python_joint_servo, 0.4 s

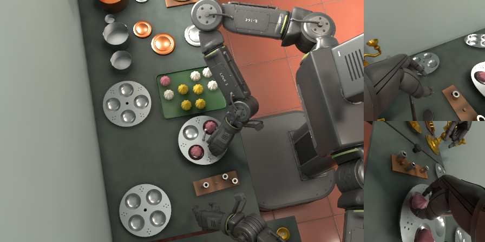R joints 90 28 -115 134 29 -66 71, 380 0 50, 18 -11 -98, 65 76 3, 21, tips 12 16 104, 13 63 106, 6 37 60, -8 35 53, -18 34 47. L joints 109 72 -122 128 58 -36 81, 469 187 131, 0 -47 -88, -100 1 0, 17, tips 13 -19 104, 13 -60 105, 5 -37 62, -8 -34 55, -18 -33 50. Torso joints 673. Base. Camera 553 270 1402, -5 -27 -96, -98 20 0
right.servo_j([1.577, 0.492, -2.011, 2.334, 0.513, -1.146, 1.239])
right.gripper.move(0.021)
right.move_thumb(0.012, 0.016, 0.104)
right.move_index(0.013, 0.063, 0.106)
right.move_middle(0.006, 0.037, 0.060)
right.move_ring(-0.008, 0.035, 0.053)
right.move_little(-0.018, 0.034, 0.047)
left.servo_j([1.909, 1.263, -2.138, 2.242, 1.008, -0.621, 1.419])
left.gripper.move(0.017)
left.move_thumb(0.013, -0.019, 0.104)
left.move_index(0.013, -0.060, 0.105)
left.move_middle(0.005, -0.037, 0.062)
left.move_ring(-0.008, -0.034, 0.055)
left.move_little(-0.018, -0.033, 0.050)
torso.move(0.673)
base.move(0.000, 0.000, 0.000)

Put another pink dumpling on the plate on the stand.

right.servo_j([1.714, 0.547, -1.937, 2.208, 0.919, -0.834, 1.008])
right.gripper.move(0.027)
right.move_thumb(0.013, 0.012, 0.104)
right.move_index(0.013, 0.067, 0.106)
right.move_middle(0.006, 0.036, 0.061)
right.move_ring(-0.008, 0.035, 0.054)
right.move_little(-0.018, 0.034, 0.049)
left.servo_j([1.910, 1.263, -2.138, 2.242, 1.010, -0.622, 1.417])
left.move_middle(0.005, -0.037, 0.063)
left.move_little(-0.018, -0.033, 0.051)
